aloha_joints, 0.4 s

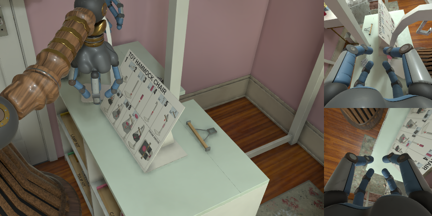R joints 47 48 -106 123 47 -101 68, 449 -56 352, -1 0 -100, 99 16 -1, 43, tips 0 -31 178, 31 0 179, 0 31 179, -31 0 179. L joints -36 -25 77 100 80 -90 37, 427 468 309, 52 -64 -56, -45 -77 46, 49, tips 0 34 178, 34 0 179, 0 -34 179, -34 0 178. Torso joints 675. Base. Camera 645 -913 1038, 1 76 -65, 100 3 5
[-0.636, -0.441, 1.339, 1.741, 1.403, -1.573, 0.647, 0.25, 0.000, 0.034, 0.178, 0.034, 0.000, 0.179, 0.000, -0.034, 0.179, -0.034, 0.000, 0.178, 0.827, 0.831, -1.848, 2.143, 0.818, -1.765, 1.185, 0.22, 0.000, -0.031, 0.178, 0.031, 0.000, 0.179, 0.000, 0.031, 0.179, -0.031, 0.000, 0.179, 0.675, 0.000, 0.000, 0.000]

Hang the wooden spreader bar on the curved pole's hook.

[-0.400, -0.425, 1.131, 2.020, 1.140, -1.338, 0.867, 0.25, 0.000, 0.034, 0.178, 0.034, -0.001, 0.178, 0.000, -0.034, 0.179, -0.034, 0.000, 0.178, 0.826, 0.831, -1.847, 2.142, 0.818, -1.765, 1.185, 0.22, 0.000, -0.031, 0.178, 0.031, 0.000, 0.179, 0.000, 0.031, 0.179, -0.031, 0.000, 0.179, 0.675, 0.000, 0.000, 0.000]
